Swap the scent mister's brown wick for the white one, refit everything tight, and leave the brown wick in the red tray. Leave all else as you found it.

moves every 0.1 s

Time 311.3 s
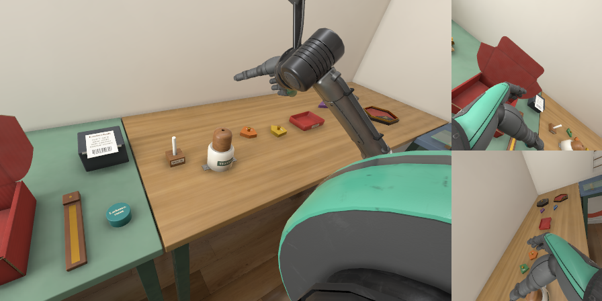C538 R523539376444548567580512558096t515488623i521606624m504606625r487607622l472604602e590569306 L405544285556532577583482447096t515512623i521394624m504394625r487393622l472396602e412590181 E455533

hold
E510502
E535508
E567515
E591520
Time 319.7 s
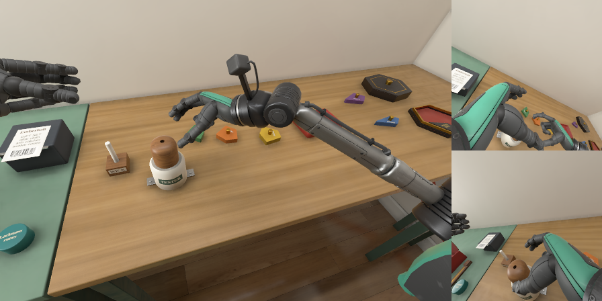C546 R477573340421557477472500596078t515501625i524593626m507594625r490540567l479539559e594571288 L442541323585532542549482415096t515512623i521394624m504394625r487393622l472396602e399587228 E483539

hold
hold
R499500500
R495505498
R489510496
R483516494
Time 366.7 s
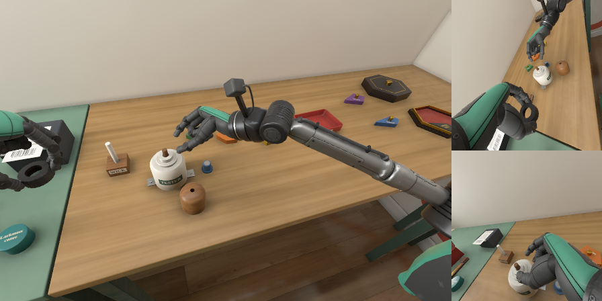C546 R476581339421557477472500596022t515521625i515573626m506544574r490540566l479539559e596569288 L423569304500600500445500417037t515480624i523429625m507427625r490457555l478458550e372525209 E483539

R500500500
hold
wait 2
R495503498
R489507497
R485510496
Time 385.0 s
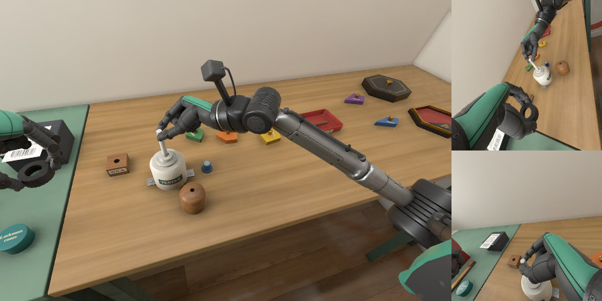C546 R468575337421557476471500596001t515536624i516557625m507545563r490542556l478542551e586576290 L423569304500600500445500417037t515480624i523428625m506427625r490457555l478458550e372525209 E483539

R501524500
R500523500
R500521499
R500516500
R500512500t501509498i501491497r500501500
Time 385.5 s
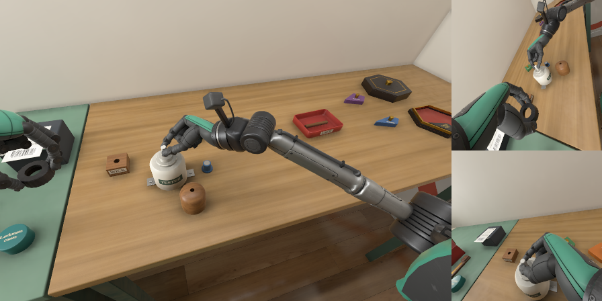C546 R468587337421557476471500596001t515536624i516557625m507545563r490542556l478542551e587580286 L423569304500600500445500417037t515480624i523428625m506427625r490457555l478458550e372525209 E483539

R500506500t500503499i500497499
Rt500499500i500501500r500499500
R500500500499501500500i500501500r500499500
Rt500498500i500502500
Rt500498500i500502500
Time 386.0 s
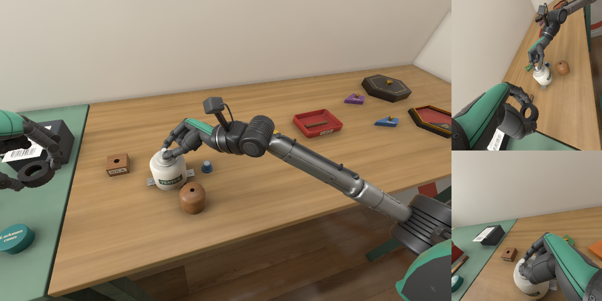C546 R468588337421557477472501596004t515534624i516559626m507545563r490542556l478542551e587580286 L423569304500600500445500416037t515480624i523428625m506427625r490457555l478458550e372525209 E483539

Rt500494500i499506500m500500502r500500501l500499501
Rt500489500i499511500m500501504r500498503
Rt500487500i499514500m500499505r500499506l500499504
Rm500498507
Rr500500503l501499506
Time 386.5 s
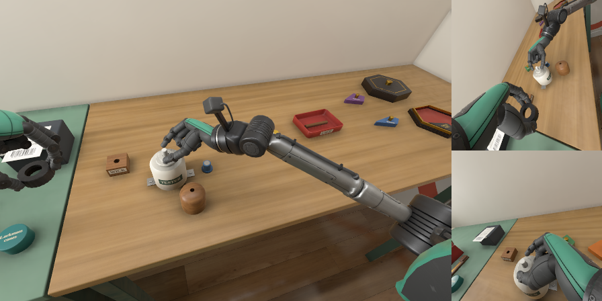C546 R468588337421557477472501596024t515520624i515574626m507544569r490541562l478540554e587580286 L423569304500600500445500417037t515480624i523428625m506427625r490457555l478458550e372525209 E483539

Rm500499505r500500502l501500503
Rr500500502l500500503
Rr500500502l500500502
R503498500r500500502
R509494502r500500502
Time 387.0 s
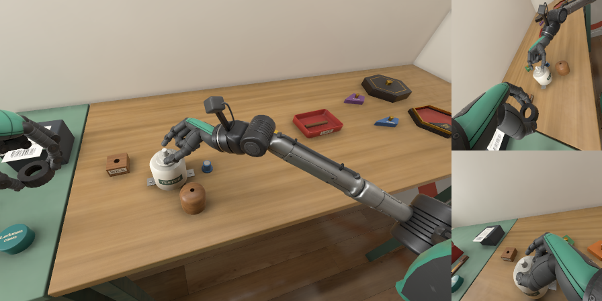C546 R468588337421557477472501596026t515518624i515575626m507543574r490540565l478540559e587580286 L423569304500600500445500417037t515480624i523428625m506427625r490457555l478458550e372525209 E483539

R518491505501500499500
R530490510501500498500
R538491513501499496500e529472498
R542496514502499494500e530469496
R543502515503500493500
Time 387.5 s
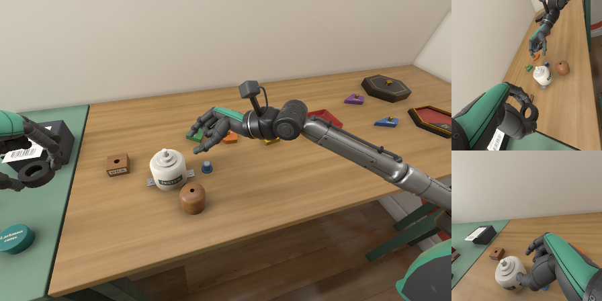C546 R487584343425563478472500596026t515518624i515576626m507543574r490540566l478540559e599569284 L423569304500600500445500416037t515480624i523428625m506427625r490457555l478458550e372525209 E483539

R541512514502500492500
R535521512502499493500
R523531509502499495500
R512535504501500497500
R503530501
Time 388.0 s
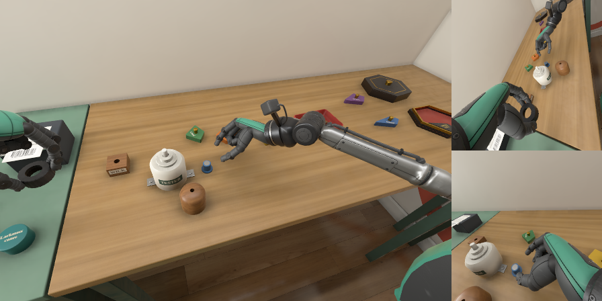C546 R500597347431570480471500596026t515518624i515576626m507543574r490540566l478540559e607563280 L423569304500600500445500416037t515480624i523428625m506427625r490457555l478458550e372525209 E483539

R499521499500500499500
R498510499
hold
hold
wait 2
R494503498
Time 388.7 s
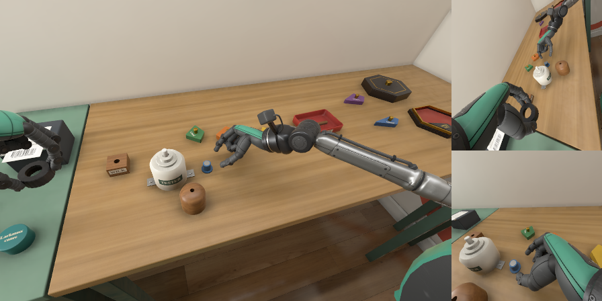C546 R500602347432571480471500596026t515518624i515576626m507543574r490540566l478540559e606565279 L423569304500600500445500416037t515480624i523428625m506427625r490457555l478458550e372525209 E483539

R488506496
R485509495
R484510495
R487511496
R491509497 Lt500489498m500506499
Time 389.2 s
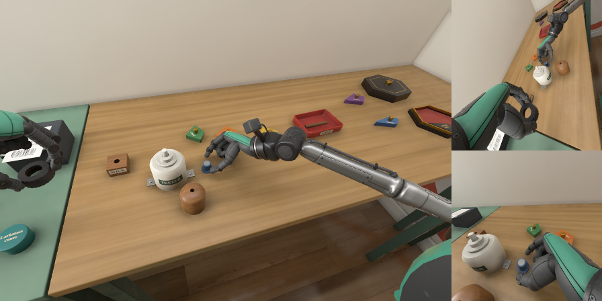C546 R493607345432571480471500596026t515518624i515576626m507543574r490540566l478540559e601571280 L423569304500600500445500417037t515480624i523428625m506427625r490457555l478458550e372525209 E483539

R496505498
hold
hold
Rt500503500i500496500
Rt500505500i500494500
Ri500494500
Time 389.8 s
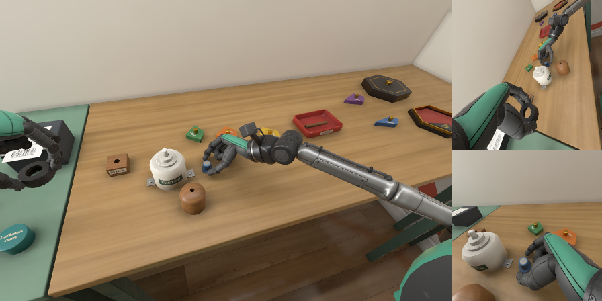C546 R492609345432571480471500596024t515520624i515573626m507543574r490540566l478540559e600573280 L423569304500600500445500417037t515480624i523428625m506426626r490457555l478458550e372525209 E483539

Rt500504500i500494500
Rt500504500i501493500
R500500500t500504500i501493500
Rt500504500i501493500
Rt499504500i500494500
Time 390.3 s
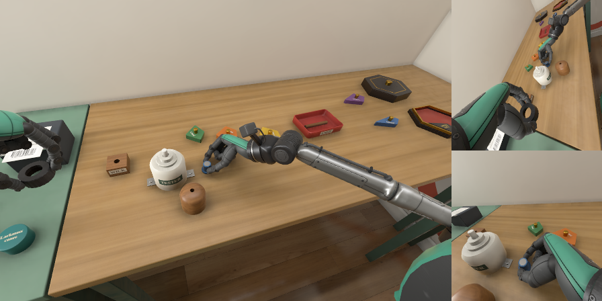C546 R492609345432571480471500596011t515526624i516562626m507543574r490540566l478540559e600573280 L423569304500600500445500417037t515480624i523428625m506426626r490457555l478458550e372525209 E483539

Rt499504500i500493500
Rt500503499i500495498
Rt501508498i501492497m500500498r500500498l501500499
Rt501513496i502489495m500500497r500500497l501500497
R500498500m500500497
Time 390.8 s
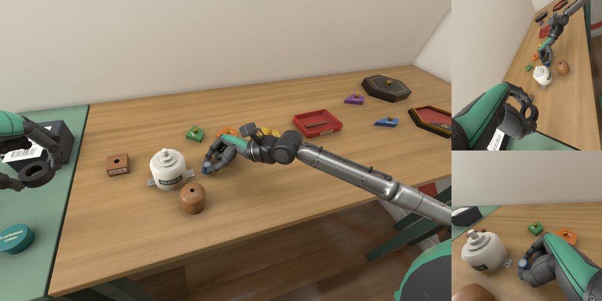C546 R492609345432571480471500596009t515527624i516559625m507543572r490540564l479540558e600573280 L423569304500600500445500416037t515480624i523428625m506426626r490457555l478458550e372525209 E483539

R500491500t501513497i502489497m500500497r500500497l500500498
R500481500m500500497r500500497l500500498
R500469500i502488496m500500497l500500498
R500459500m500500497r499500497l501501498
R498453499
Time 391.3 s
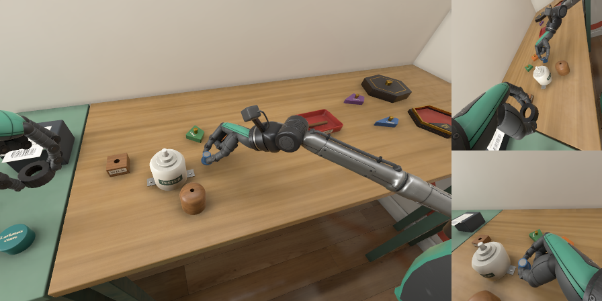C546 R492596345432571480471500596008t515528624i516559625m507544567r490540560l479540554e601569282 L423569304500600500445500417037t515480624i523428625m506426626r490457555l478458550e372525209 E483539

R493452498t501512497m500500497r500501497l500501498e499488513
R481459493
R468470489m500500497r500501498l500500498
R459484485500500500500
R458494485m500501498r499501499l500501499
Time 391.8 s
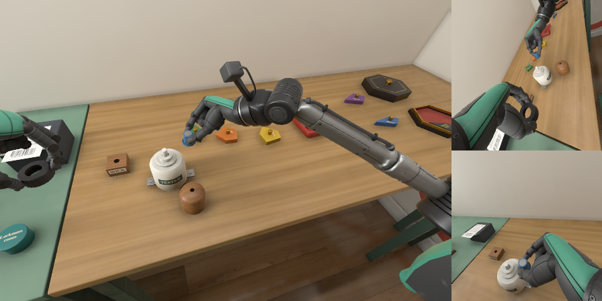C546 R480578341432571480471500596008t515528624i516559625m507544563r490541557l479541552e593570290 L423569304500600500445500417037t515480624i523428625m506426626r490457555l478458550e372525209 E483539

R465500487
R476502491
R488501495r500501499
hold
R500500500
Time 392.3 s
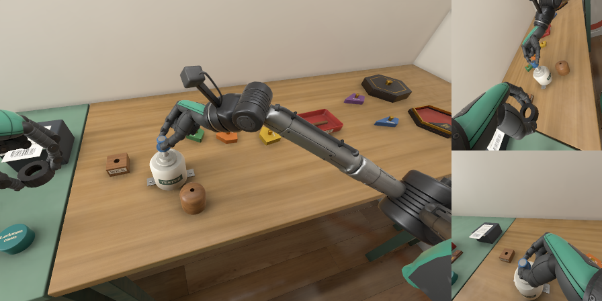C546 R468578336432571480471500596009t515528624i516559625m507545562r490542556l478542551e584574294 L423569304500600500445500417037t515480624i523428625m506426626r490457555l478458550e372525209 E483539

hold
hold
R499503501
R499507502
R499508501
R499507500
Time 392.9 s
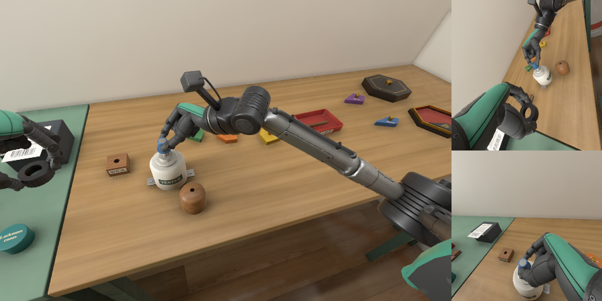C546 R468581337432571480471500596009t515528624i516559625m507545562r490543556l478542551e583575293 L423569304500600500445500417037t515480624i523428625m506426626r490457555l478458550e372525209 E483539

R500507500
R500506500 Lt501490498
R500504500
hold
hold
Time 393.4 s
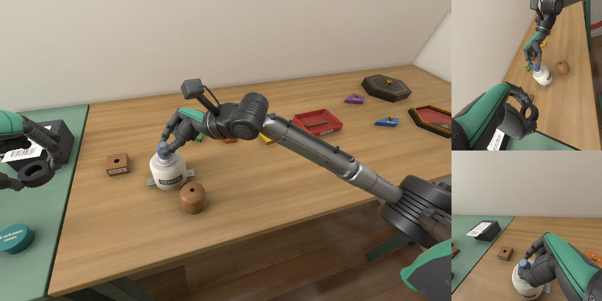C546 R468583337432571480471500596009t515528624i516559625m507545562r490543556l478542551e583576292 L423569304500600500445500416037t515480624i523428625m506427626r490457555l478458550e372525209 E483539

hold
R500504499
R500508499t501509498i501492498
R500507500t500503499i500497499
R500502501500501500500t500499500i500501500 L501500501500499500500
R500501500500500500500t500499500 L505500504500492500500
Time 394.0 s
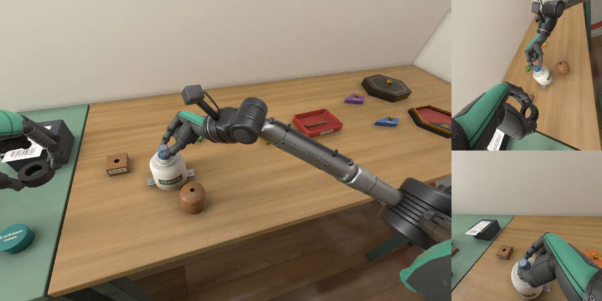C546 R468586337432571480472500596011t516527624i516560626m507545562r490543556l478542551e583577292 L423569304500600500445500416037t515480624i523428625m506427626r490457555l478458550e372525209 E483539

Rt500498500i500502500 L511500507500483500500
Rt500498500i500502500 L518499512500473500500e502484518
R502498501t500495500i500507500m500500502r500499501l500499501 L523499516500465500500e505473531
R509494503t500490500i500513500r500497503l500500503 L525499518499460499500t500488498i499505499m500507498
R518491505t499486500i499517500m499500507r500498506l500499504 L526500519499458499500t501487498i499506499m500508498
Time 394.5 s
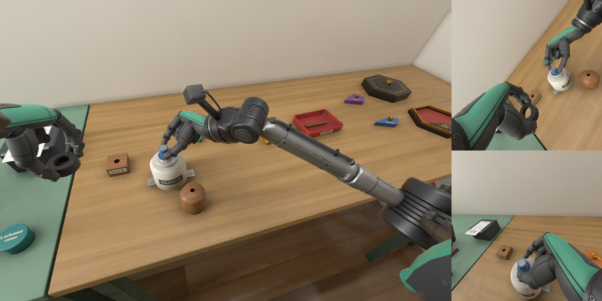C546 R469585338432571480471500596020t515521624i516568626m507545564r490541557l478541552e585576292 L433569311500600499494499400037t515480624i523428625m506427626r490457555l478458550e374515222 E483539

R527490506500500501500t499486500i499516500r500499504l501497504 L527501519499457500500t501485497m500509497
R534489508499500502500t500492500m500500506r500500503l501498504 L527502519500457500500e536469565
R542490508498500504500t500498500m500499505r500500502l501499503e538476486 L526503519500457500500e543474564
R547492508498500505500m500499504r500500502e542469480 L526505519499457500500t500485497e549482560
R549493507498500506500r500500502l500500502 L526506519499457500500e551491555
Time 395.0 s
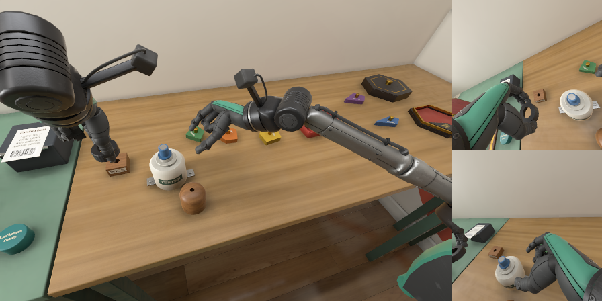C546 R488580341429567479472500596040t515509625i515584626m506544573r490540563l479539558e602565285 L446570321500600499566500425037t515479624i523429625m506427625r490457555l478458550e394501255 E483539

R549494507498500506500m500500501r500500502 L526508519500458500500e554500550
R547494507498499506500r500500502 L526509519500458500500e553508544
R543494506498499506500 L526510519499458500500e554514539
R534495505498500505500 L525511518499459500500
R524497504498500503500 L523510518500462500500
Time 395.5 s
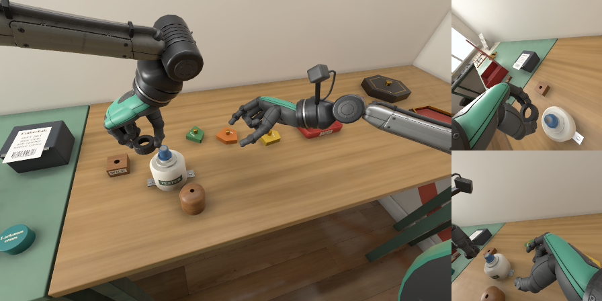C546 R511577345422559477472499596039t515509625i515584626m506544574r490540566l478539559e617545273 L460575331500600499600500493037t515479624i523429625m506427625r490457555l478458550e422506277 E483539

R512498501 L517507514500470500500
L512505510500479500500
L506502505501488500500
hold
hold
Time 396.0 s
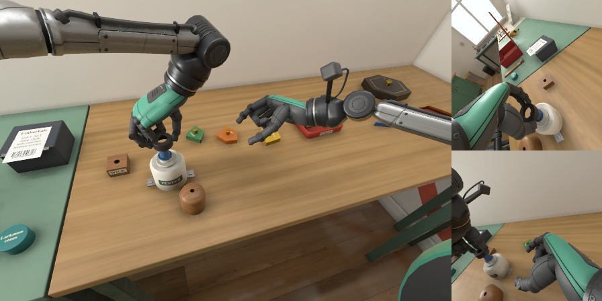C546 R514576345422557477471500596039t515509625i515584626m506544574r490540566l478539559e618541272 L466578335500600500596500527037t515479624i523429625m506427625r490457555l478458550e434513282 E483539

R500500500
hold
hold
L499500501
hold
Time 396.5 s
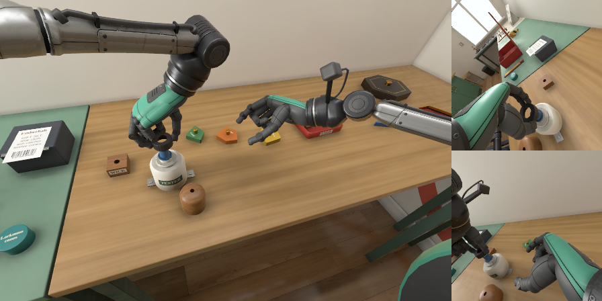C546 R514576345422557476471500596039t515509625i515584626m506544574r490540566l478539559e618542272 L466578336500600501596500527037t515479624i523429625m506427625r490457555l478458550e434513282 E483539

hold
L500500500
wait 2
L500505500
L500511500
L500513500
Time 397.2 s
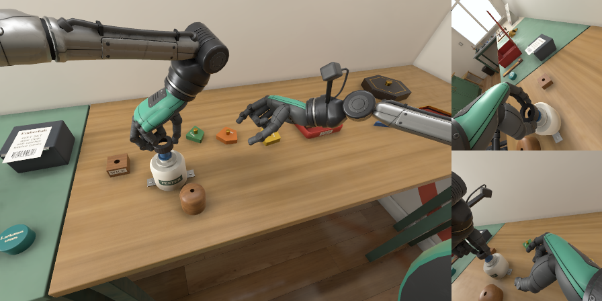C546 R514576345422557476471500596039t515509625i515584626m506544574r490540566l478539559e618542272 L466580336500600501596500527037t515479624i523429625m506427625r490457555l478458550e434514283 E483539

L499511500
L499511500e498512503
L500512499
L500513499
L500511500
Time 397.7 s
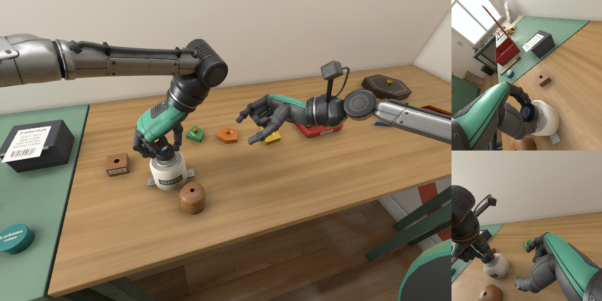C546 R515576345422557476471500596039t515509625i515584626m506544574r490540566l478539559e618541272 L466587336500600501596500527037t515480624i523429625m506427625r490457555l478458550e433519283 E483539

L500507500500504500500t499486497i500506498
L500503499500511500500e496494498
L500503499500530499500
L501503499500549499500
L501502499501558500500
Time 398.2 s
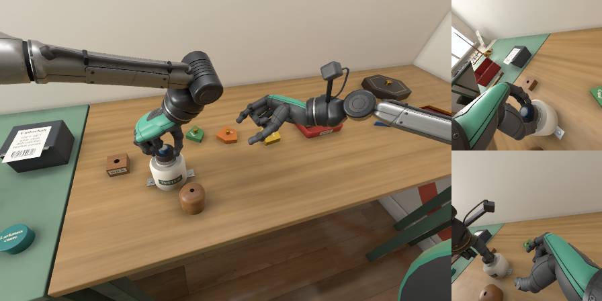C546 R514576345422557476471500596039t515509625i515584626m506544574r490540566l478539559e618541272 L466588336500600500597500476036t515480624i523429624m507428624r490457555l478458550e427515282 E483539

L501502498501560500500t499485497m500507498e461484482
L501502498501561500500
L500502498501561500500e456493475
L500502498501560500500e457495472
L500501498501559499500
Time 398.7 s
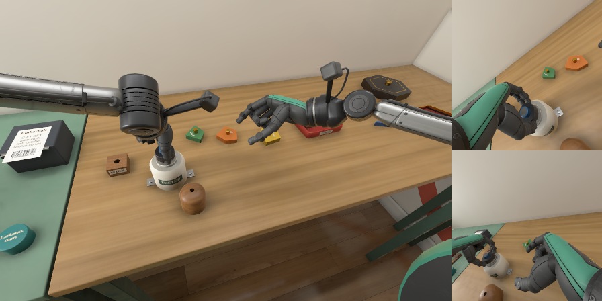C546 R514576345422557476471500596039t515509625i515584626m506544574r490540566l478539559e618541272 L466588336500600500534500406037t515480624i524429624m507427624r490457555l478458550e406509270 E483539

L499501498501555499500
L499501498501550499500e474504478
L499501498501545500500
L499501499502540500500
L499500500502537499500
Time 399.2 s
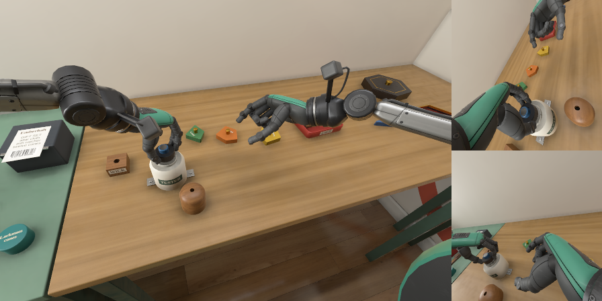C546 R514576345422557476471500596039t515509625i515584626m506544574r490540566l478539559e618541272 L466589335499600499449499414037t514479624i524429625m507427625r490457555l478458550e394512261 E483539

L498500501502536499500t501486497e488535498
L498500501501538499500e490551501
L498500501501541500500e498557506
L497501501501544500500
L497501501501551500500
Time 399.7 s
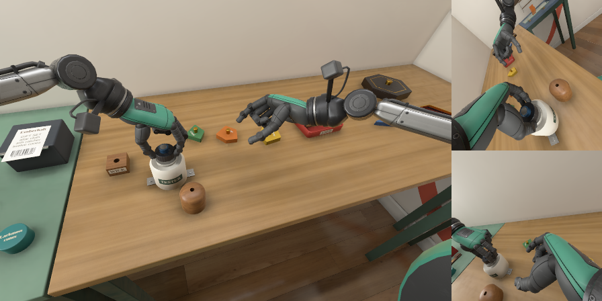C546 R515576345422557476471500596039t515509625i515584626m506544574r490540566l478539559e618541272 L466589334499600500403499478036t516479624i524428625m507426625r490457555l478458550e392534263 E483539

L498501502501557500500
L498501502500560499500
L499501501500554499500
L500501501500536499500
L500501501500518500500t499492499i499505500m500506499
